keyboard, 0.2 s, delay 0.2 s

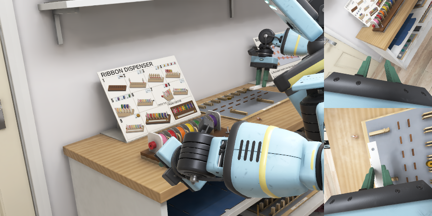R 413 408 1676, -20 96 -20, -70 1 71, 21. L -10 377 794, -25 50 83, 67 71 -22, 40. Base. Camera 523, -2 28 96, 100 8 0

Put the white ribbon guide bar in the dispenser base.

R> a14 s20 x21
